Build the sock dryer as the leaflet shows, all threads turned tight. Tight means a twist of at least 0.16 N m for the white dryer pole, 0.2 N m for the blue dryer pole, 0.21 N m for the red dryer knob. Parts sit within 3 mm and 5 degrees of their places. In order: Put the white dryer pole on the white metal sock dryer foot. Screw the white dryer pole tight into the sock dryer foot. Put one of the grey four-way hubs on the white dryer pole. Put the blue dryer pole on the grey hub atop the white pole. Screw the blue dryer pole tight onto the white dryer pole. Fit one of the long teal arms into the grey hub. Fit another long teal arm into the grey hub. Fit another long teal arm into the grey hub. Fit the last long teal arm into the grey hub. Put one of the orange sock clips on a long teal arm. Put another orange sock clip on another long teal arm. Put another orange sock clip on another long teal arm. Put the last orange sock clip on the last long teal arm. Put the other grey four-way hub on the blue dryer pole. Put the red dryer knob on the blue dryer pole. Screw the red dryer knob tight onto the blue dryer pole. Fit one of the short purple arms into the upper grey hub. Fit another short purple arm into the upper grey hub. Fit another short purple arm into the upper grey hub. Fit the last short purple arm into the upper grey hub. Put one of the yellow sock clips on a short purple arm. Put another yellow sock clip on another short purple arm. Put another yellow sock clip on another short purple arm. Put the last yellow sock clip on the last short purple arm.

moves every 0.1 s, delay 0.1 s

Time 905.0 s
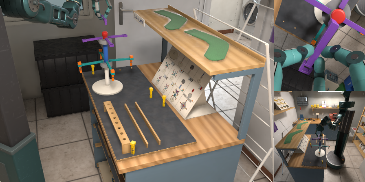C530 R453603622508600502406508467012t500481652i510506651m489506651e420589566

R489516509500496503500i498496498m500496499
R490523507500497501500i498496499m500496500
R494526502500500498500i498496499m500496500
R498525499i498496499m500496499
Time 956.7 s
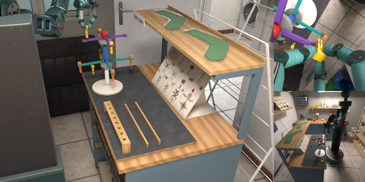C530 R434605594500600501407500463017t500485652i514508653m484509652e410586533

R491513512502497500500i490497496m510496496
R497512504i490497496m510496496
R500504501i490497495m510496495
Ri490497495m510496495
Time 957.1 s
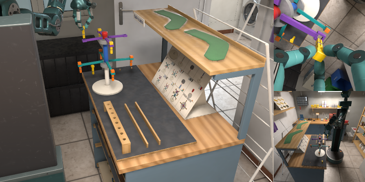C530 R432608597500600503408501461017t500485652i514508653m484509652e408587533

Rt500504498i490497495m510496495
Ri490498496m510496496
Ri490498496m510496496
R500501499499499499500i490498496m510496496
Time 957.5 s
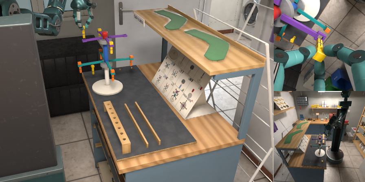C530 R432608597500600503408501461017t500485652i514508652m484509652e408587533

R500503499498499498500i490498496m510496496
R500505499498499499500i490498496m510496495
R500505499i490498496m510496495
R500504499t500503499i490498496m510496495
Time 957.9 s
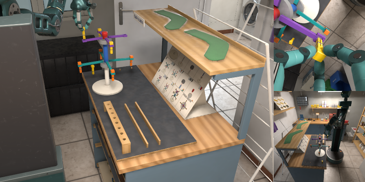C530 R432610596501600501409501459017t500485652i514508652m484509652e408587533

R500504500i490498496m510496496
R500504500i490498496m510496496
R500504500i490498496m510496496
R500503500i490498496m510496495
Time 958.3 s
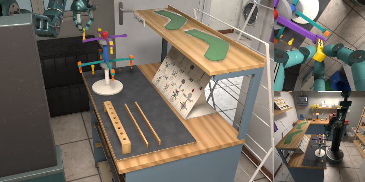C530 R432612596501600501409502459017t500484652i514508652m484509652e408589533

Ri490498496m510496495
Ri490498496m510496495
Ri490498496m510496495
Ri490498496m510496495
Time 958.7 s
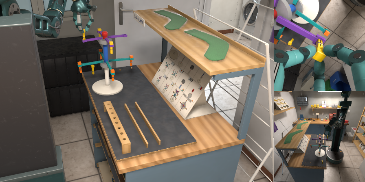C530 R432612596501600501409502459017t500484652i514508652m484509652e408589532

Ri490498496m510496496
Ri490498496m510496496
Ri490498496m510496496
Ri490498496m510496495
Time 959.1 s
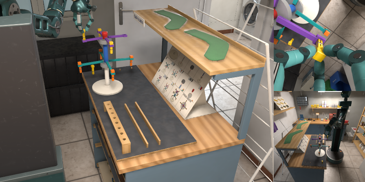C530 R432612596501600501409502459017t500484652i514508652m484509652e408589532

Ri490498496m510496495
Ri490498496m510496495
Ri490498496m510496495
Ri490498496m510496495
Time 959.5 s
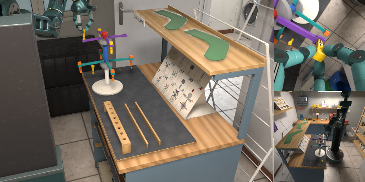C530 R432612596501600501409502459017t500484652i514508652m484509652e408589532

Ri490498496m510496496
R500501500i490498496m510496496
R500506500i490498496m510496496
R500512500i490498496m510496495
